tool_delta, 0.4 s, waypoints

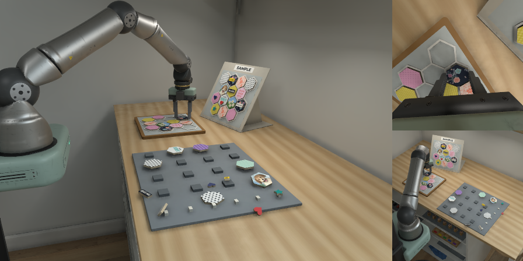R -58 377 1324, 0 100 0, 97 0 -23, 49. Camera 1230, 0 32 95, 100 0 0

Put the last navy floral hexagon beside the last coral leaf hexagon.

R501500505500500500494
